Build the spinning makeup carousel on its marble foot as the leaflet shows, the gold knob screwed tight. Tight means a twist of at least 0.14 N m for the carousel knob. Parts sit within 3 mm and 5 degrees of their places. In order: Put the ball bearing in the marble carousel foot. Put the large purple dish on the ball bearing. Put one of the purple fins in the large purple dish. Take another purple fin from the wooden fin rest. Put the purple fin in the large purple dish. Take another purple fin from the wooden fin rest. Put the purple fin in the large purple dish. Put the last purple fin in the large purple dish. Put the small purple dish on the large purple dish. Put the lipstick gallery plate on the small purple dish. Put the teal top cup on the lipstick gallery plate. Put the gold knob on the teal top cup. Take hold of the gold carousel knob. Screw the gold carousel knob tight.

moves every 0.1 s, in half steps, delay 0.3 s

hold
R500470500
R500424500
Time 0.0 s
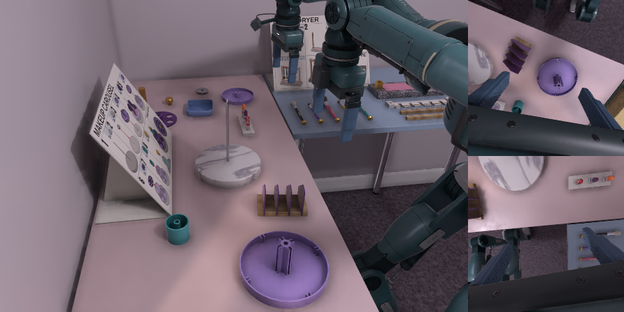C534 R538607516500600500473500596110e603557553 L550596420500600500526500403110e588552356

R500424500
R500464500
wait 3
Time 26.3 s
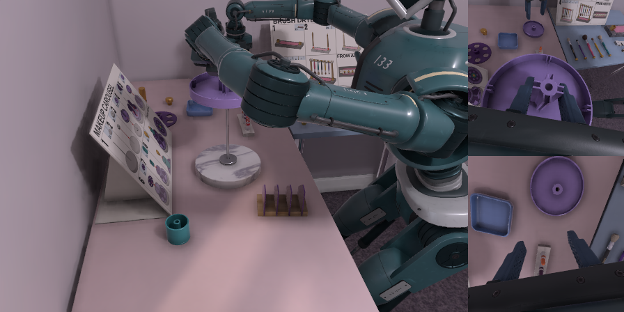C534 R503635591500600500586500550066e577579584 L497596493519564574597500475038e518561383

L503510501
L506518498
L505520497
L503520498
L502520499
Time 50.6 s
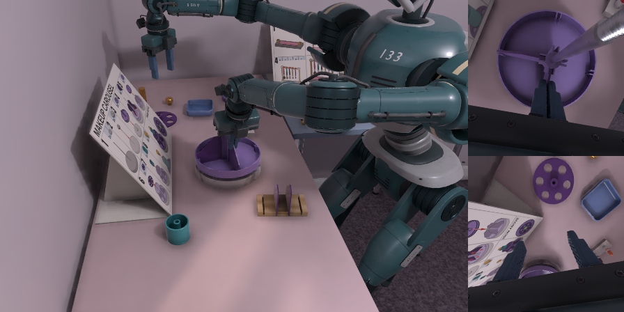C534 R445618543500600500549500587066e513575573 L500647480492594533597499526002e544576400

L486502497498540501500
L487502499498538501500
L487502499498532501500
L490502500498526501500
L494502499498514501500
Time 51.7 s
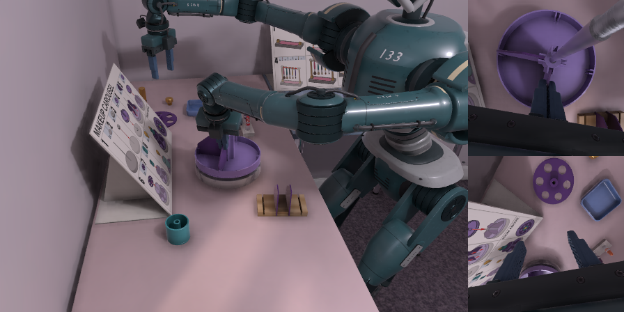C534 R445618543500600500549500587066e513575573 L495647480509594533597500474002e542584407

hold
L500500500
L500496500
L501474497
L498446494
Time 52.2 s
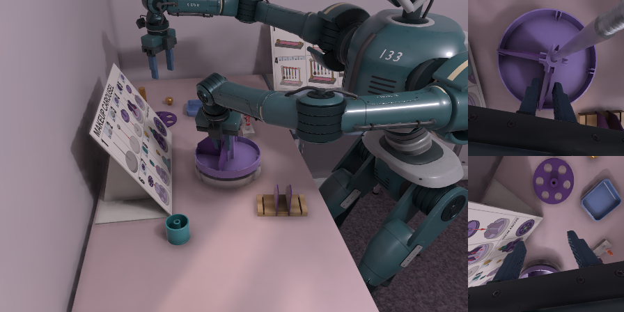C534 R445618543500600500549500587066e513575573 L495647480509594532596500474022e542584408

L499420488500494500500
L501412484500484500500
L510442479497460499500
L517480476497436499500e519452450
L522500475497428499500
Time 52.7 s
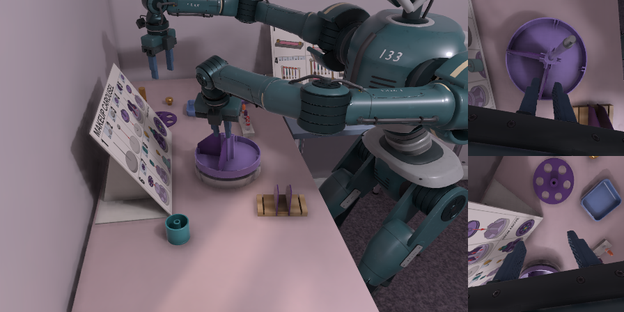C534 R445618543500600500549500587066e513575573 L495631477507594533598500479022e543575404

L522500475497426499500
L522500473496424498500
L522500473498424497500
L522500473498424497500
L524500471498424497500
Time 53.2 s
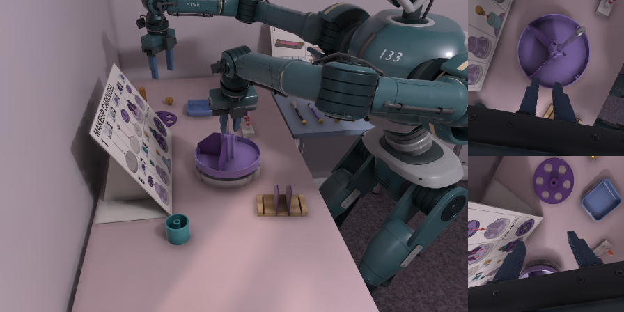C534 R445618543500600500549500587066e513575573 L500629470487595527590500544022e548562393

L524500471498424497500e520446511
L525500473498424497500
L527500472498424497500
L528502471499424496500
L528504471499424496500
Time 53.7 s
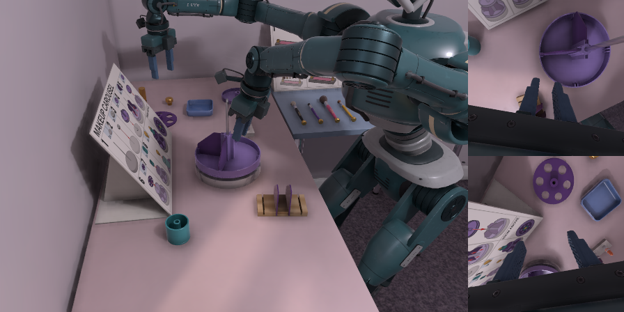C534 R445618543500600500549500587066e513575573 L507629462475596510539500592022e554548395

L528508471499426496500
L530512472502424496500e510474522
L528514474502424496500
L531518474502426496500
L531524474502426496500
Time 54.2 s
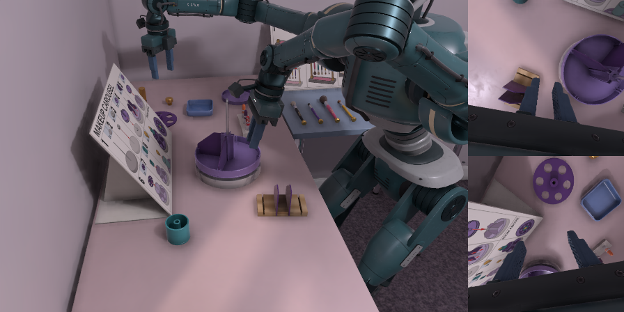C534 R445618543500600500549500587066e513575573 L515630454478597493468500595022e557540400

L531528474502424496500
L531532474503424498500
L531538474503426498500
L530540477503428498500
L526536482502438499500
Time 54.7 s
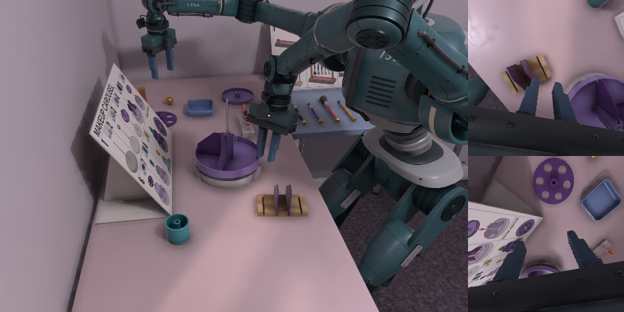C534 R445618543500600500549500587066e513575573 L523637447490598483413500550022e558538403

L520530486502452499500
L512516492503474501500
L504506495500492500500
L499500498
L498500501500500500500
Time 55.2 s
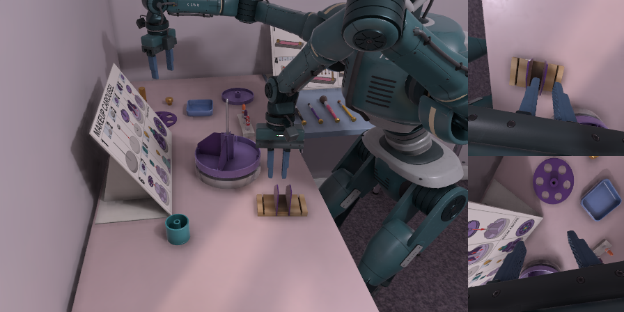C534 R445618543500600500549500587066e513575573 L529646442500598483400500502022e556539404

hold
L500502500
L498522501
L497544502
L497548502
L498542501
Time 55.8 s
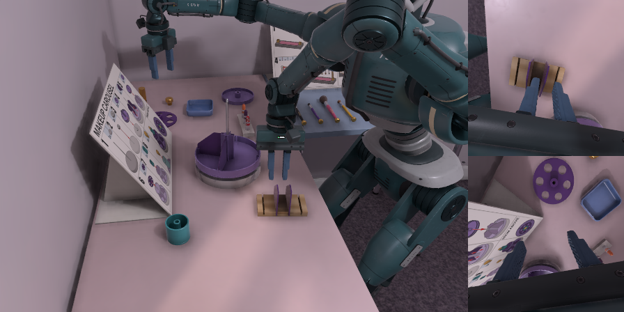C534 R445618543500600500549500587066e513575573 L529647442500598482400500501022e555540405

L500524500
hold
hold
hold
L500500500500500500478
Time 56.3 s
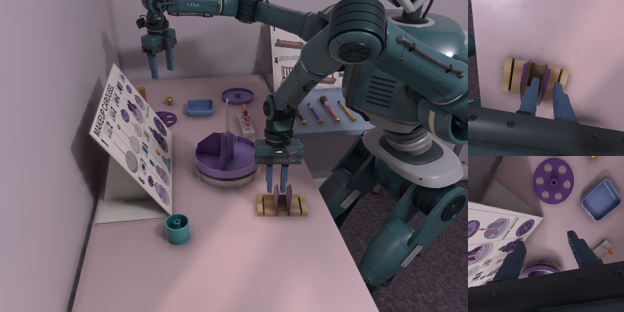C534 R445618543500600500549500587066e513575573 L529657443500598482400500501022e551545408

hold
hold
hold
hold
hold
L500488500
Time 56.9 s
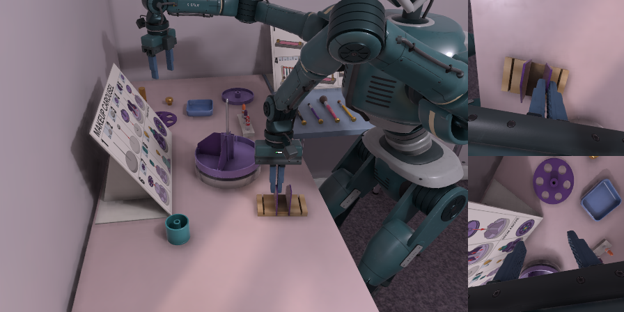C534 R445618543500600500549500587066e513575573 L529656443500598482400500501002e551545408

L500468500
L500442500
L499416503500502500500
L495406513500518500500
L487406533500542500500
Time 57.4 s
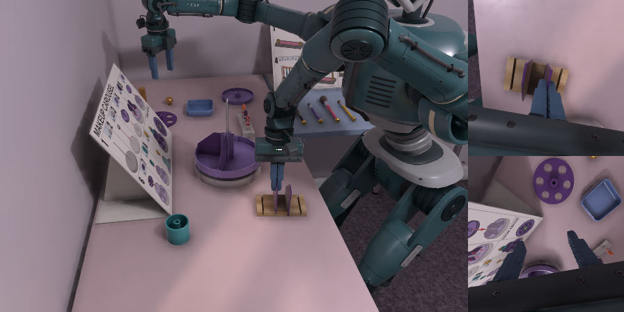C534 R445618543500600500549500587066e513575573 L529652443500598483400500501002e554541406

L480418548500562500500
L476432557499572498500
L473450560500576500500
L474466561500576500500
L474480561500574500500
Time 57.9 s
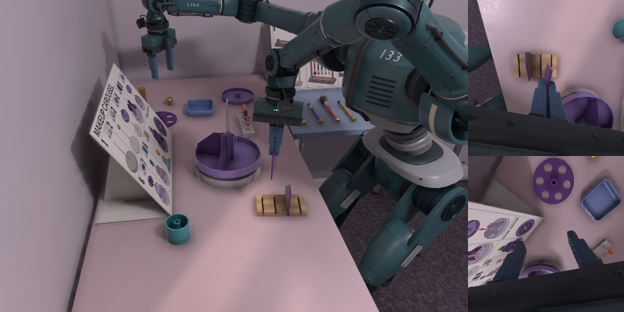C534 R445618543500600500549500587066e513575573 L525628451494598484407500536002e560534404

L475492563500576500500
L477500562500576500500
L477502562501576502500
L477500562501576502500
L478500564500576500500
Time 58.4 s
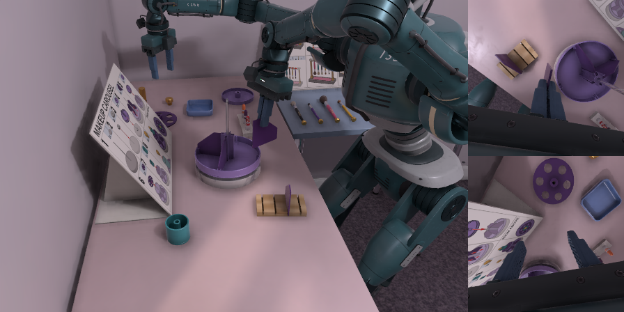C534 R445618543500600500549500587066e513575573 L519621468485599492454501589002e555540409

L474504554500564500500
L466512543500546500500
L472514526500528500500
L486508512
hold
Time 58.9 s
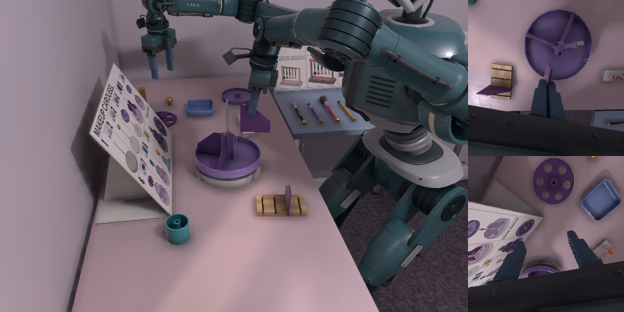C534 R445618543500600500549500587066e513575573 L512622484483599503518501598002e548550415

hold
hold
L496514501502498499500
L493528500
L494532502502498499500
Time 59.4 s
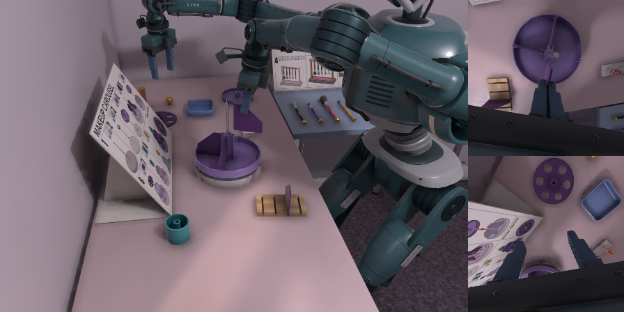C534 R445618543500600500549500587066e513575573 L509623486483599504526501597002e547551417

L498530501
L500544500501500502500
L497556499
L497554499499500503500e494518512
L497544499e495512511
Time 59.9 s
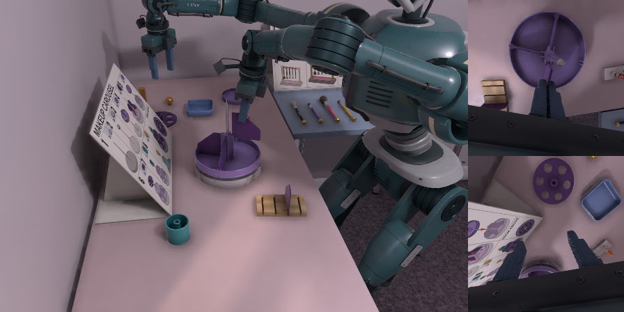C534 R445618543500600500549500587066e513575573 L508632486484599505525499597002e546556417

L498534501
L498528501
L500528500501500497500
L500528500
L500518500
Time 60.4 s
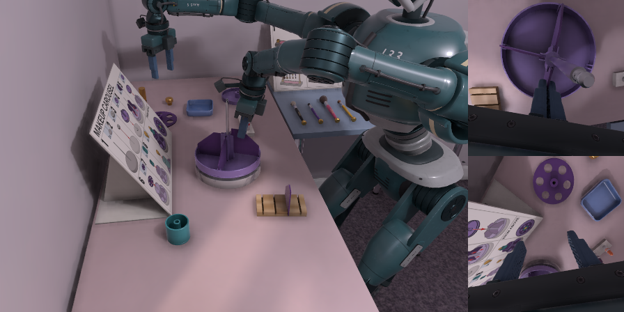C534 R445618543500600500549500587066e513574573 L507644487483598505525500597002e544561420

hold
hold
L498500494499512498500
L498500489499524498500
L497500488500532500500
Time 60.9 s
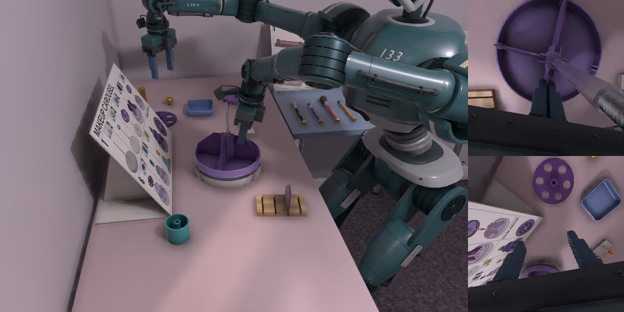C534 R445618543500600500549500587066e513574573 L507647487484598505525499597002e543563420

L494500485500538500500
L491500484500544500500
L489500484498548501500
L487500485498550501500
L485500486500550500500
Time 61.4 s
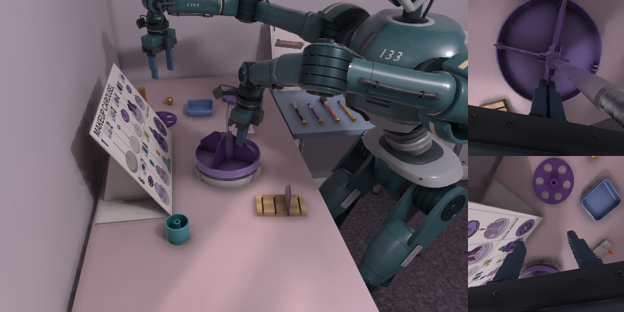C534 R445618543500600500549500587066e513574573 L506647483486599510555499584002e543566414

L484500487500550500500
L484500487498552501500
L483500490498550501500
L482500491498548501500
L483500492498546501500
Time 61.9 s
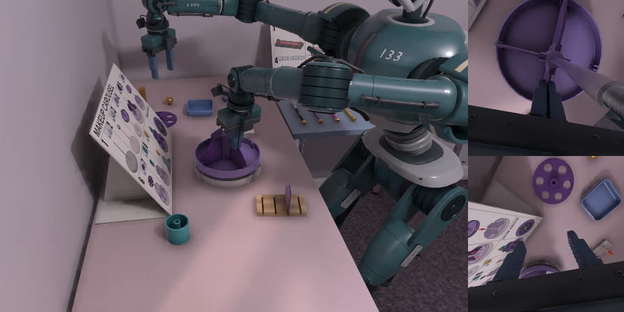C534 R445618543500600500549500587066e513574573 L502647480493599515588499548002e542571409

L484500494498540501500
L488500496498534501500
L488500496498528501500
L493500497498516501500
hold
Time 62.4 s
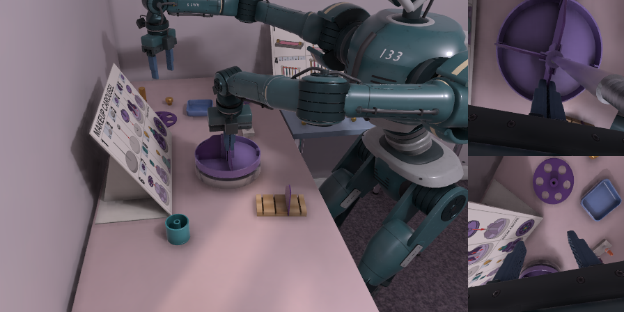C534 R445618543500600500549500587066e513574573 L498647479499598517600499508002e542576409

hold
L499500498497500499520
hold
hold
hold
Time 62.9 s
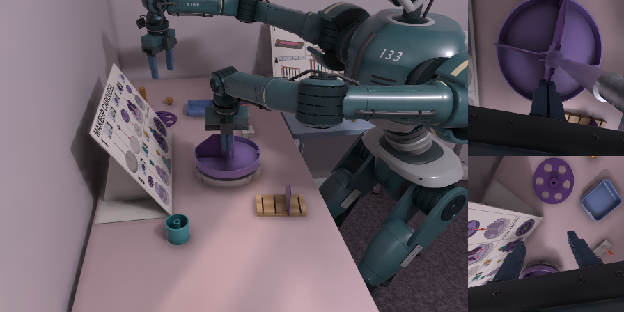C534 R445618543500600500549500587066e513574573 L497647478500599517600499501005e541577410

L500500500
hold
L500496500
L500472500
L501444497
L504418492
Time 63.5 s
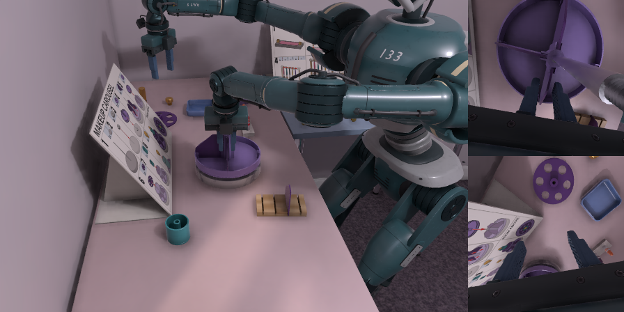C534 R445618543500600500549500587066e513574573 L497647478500599516600499501022e541577410

L513406484496500501500
L542428462483500500500
L570460440470500499500e523436470
L585490429464502500500e526440470
L588510427463502499500e523452477
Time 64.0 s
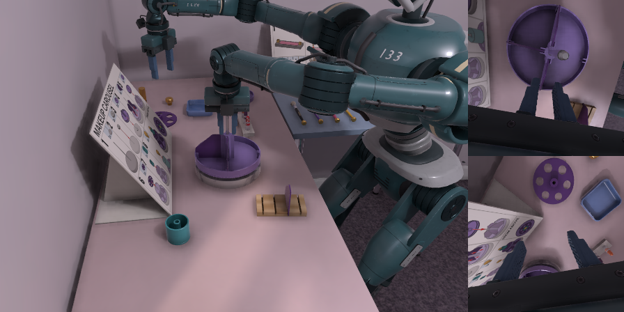C534 R445618543500600500549500587066e513574573 L500629475500599514600500501022e544564406

L582532429463500499500
L577548432466500499500
L573558437467502498500
L566564445470502499500
L554560455477500499500
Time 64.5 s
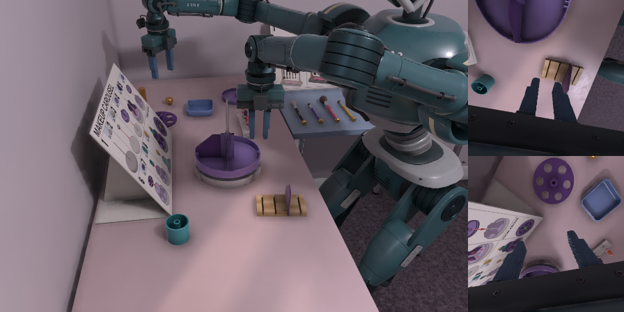C534 R445618543500600500549500587066e513575573 L522630456499598480600501500022e549553400

L541548467484500499500
L522526483490500500500
L507508495
hold
hold
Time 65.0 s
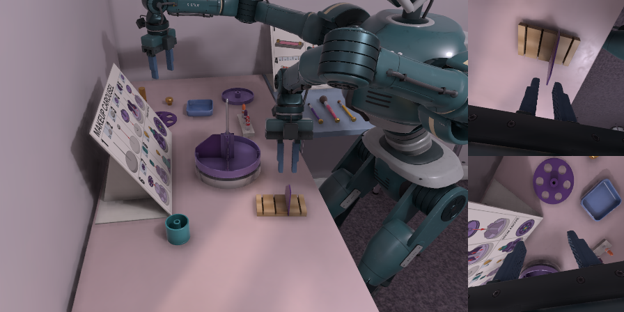C534 R445618543500600500549500587066e513575573 L537645444500592460600500499022e548555403

L501520502
L499542503
L498554501
L500556500
L500550500
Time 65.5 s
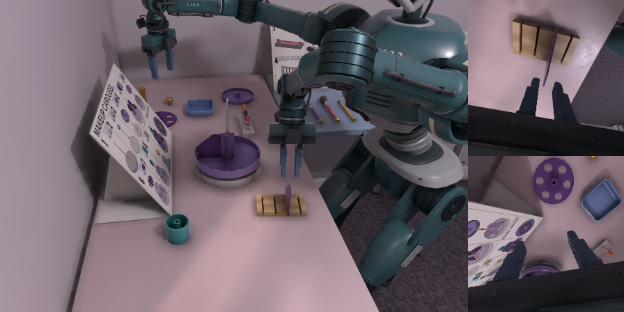C534 R445618543500600500549500587066e513575573 L537648444500591459600500499022e547558404

L500538500
L500520500
hold
hold
hold
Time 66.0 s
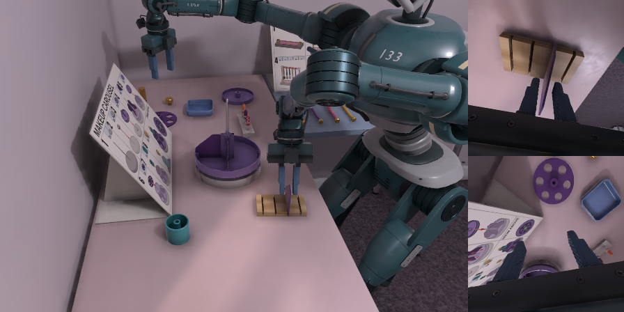C534 R445618543500600500549500587066e513575573 L537661444500591459600500499022e544565406

L500500500500500500478
hold
hold
hold
hold
hold
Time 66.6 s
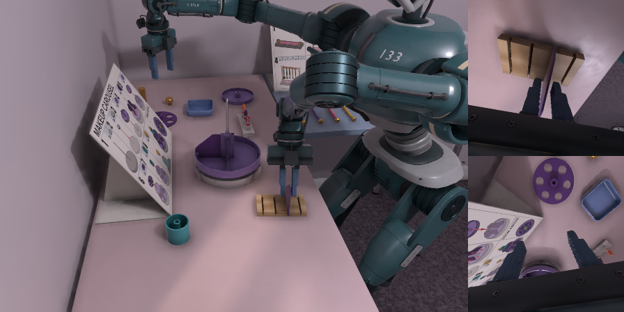C534 R445618543500600500549500587066e513575573 L537661444500591459600500499007e544566406

L500488500e503486501
L500468500
L498442501
L498418504500502500500
L489418520500520500500
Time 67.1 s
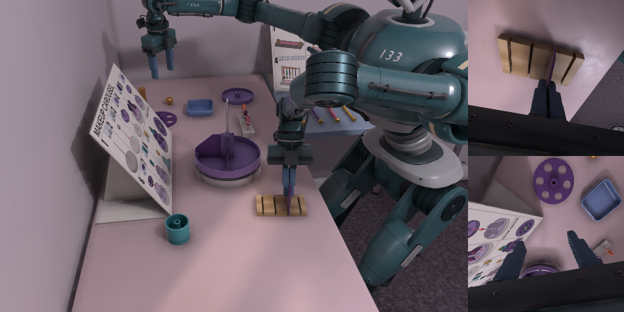C534 R445618543500600500549500587066e513574573 L537659444500591459600500499002e545563406

L475438544500548500500
L463458562499566498500
L458466573497574499500
L459470574498576501500
L459470574501574502500
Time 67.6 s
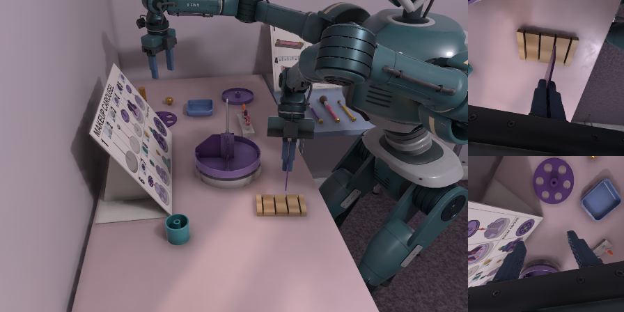C534 R445618543500600500549500587066e513574573 L533641450490591461597500475002e548553408

L460470576501574502500e503490522
L461470578500576500500e504492519
L463470577500576500500
L463470577500576500500
L462478565501564502500
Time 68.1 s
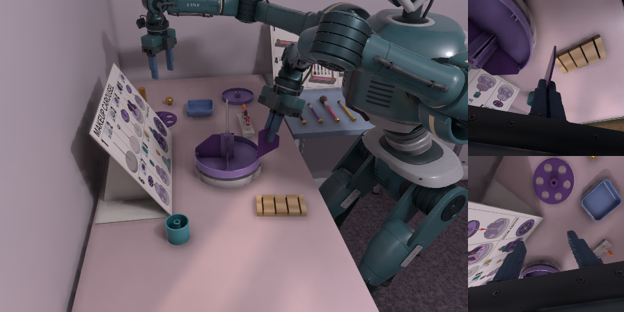C534 R445618543500600500549500587066e513575573 L522633471466591477557500418002e548551416

L458494546501544502500
L465502527500526500500
hold
hold
hold
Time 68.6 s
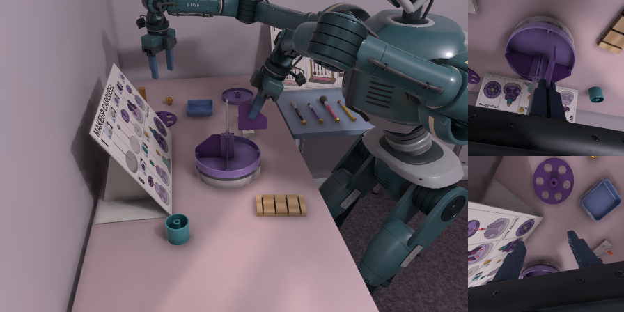C534 R445618543500600500549500587066e513575573 L511628488459591498504500400002e546554418

hold
L496516501
L493530505
L495532503500502500500
L498532501
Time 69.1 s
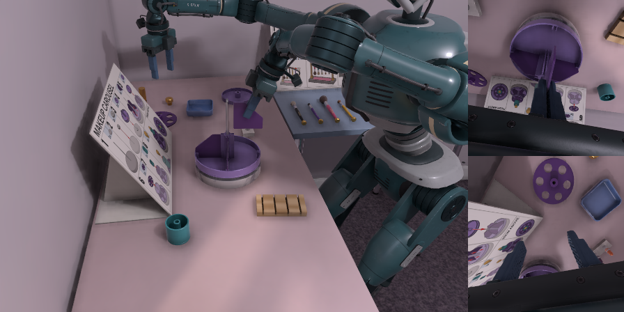C534 R445618543500600500549500587066e513575573 L510628489459591499502500400002e546555418

L500544500
L497556499
L496552501
L497544499499500503500e492530506
L499534498e492532498
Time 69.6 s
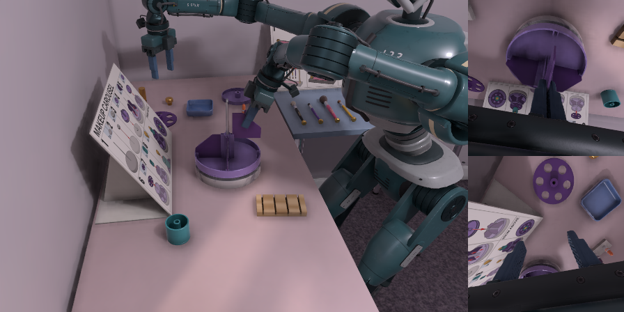C534 R445618543500600500549500587066e513575573 L509639489459591500501500400002e544561421

L499528498500500500500e492532496
L499528498501498497500e493532497
L500528500e494532499
L500518500499500498500e497520499
L500506500e499508498
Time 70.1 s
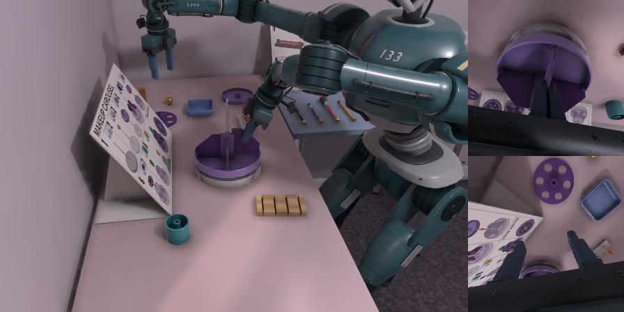C534 R445618543500600500549500587066e513574573 L509649489458591500501500400002e542570421

hold
hold
hold
R529514507493506490486 L500500500500500500515
R559526515487510477500
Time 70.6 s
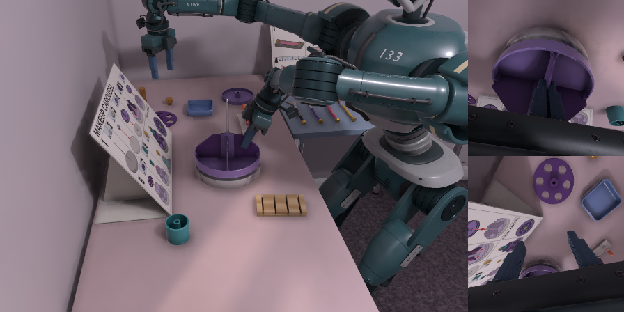C534 R445618543500600500549500587066e513575573 L509652489459591500501500400002e541572421

R580536525480514468500 L500500500
R592542529476516465500 L500496500
R596546534475518467500 L504472499
R594548538476516468500 L509444499
R590550543479514473500 L515418494
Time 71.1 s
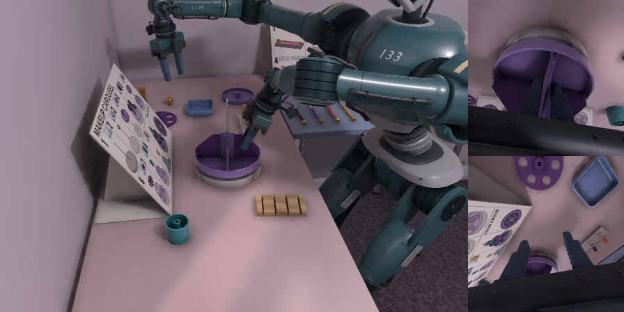C534 R459624547517598488556500583052e520579582 L509652489459591500501500400017e541572421

R583550547483510478500 L523408484501500497500
R583552550484510480500 L530420452501500494500
R577550549483510482500 L535442420499500491500
R567542541487508485500 L536456405499500491500
R550532531490504490500 L538462404500500490500
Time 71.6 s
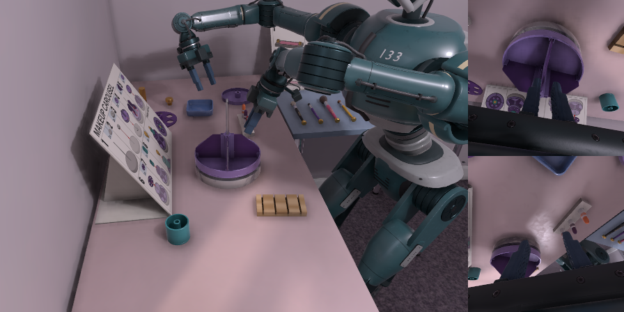C534 R483638559538586467566500575052e537584594 L513634486460592500501500400017e544560412

R527518515 L540468402499500488500
R509506506499502498500 L542472398499500488500
L542478398499498488500
L541482397499498488500
L542488396499500488500
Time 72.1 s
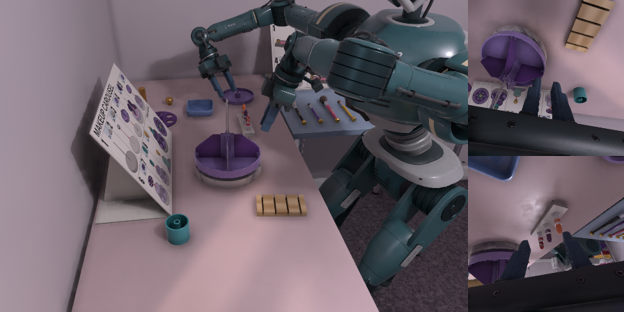C534 R497647567544579457570500571052e544584598 L524622460468595500500500400017e555555384

L544492395499500488500e584510413
L542498396499500488500e589514422
L542502396498500487500e594522425
L544504395498500487500e598528435
L542502396499500488500e602534444
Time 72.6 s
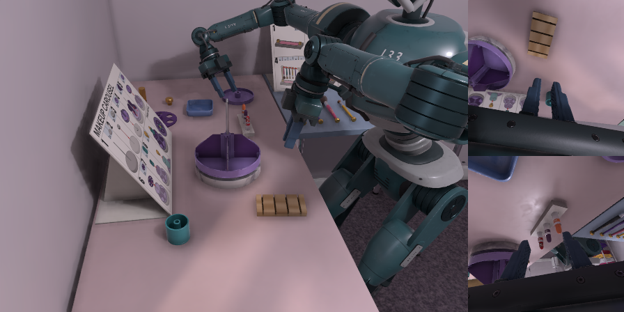C534 R497647567544579456570500571052e544584598 L535618432477597500501501400017e577557360

L544502395499500488500e608536452
L544502395499500488500e606534466
L542502396499498488500e601532477
L542502396499498488500
L542502396499500488500
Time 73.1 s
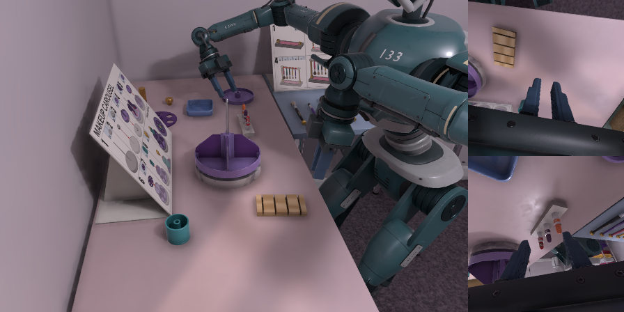C534 R497647567544579457570500571052e544584598 L547618404487599501500501400017e606566345

L542502398498500489500
L537502412498500489500
L527502430499500491500
L514502461
L505502487
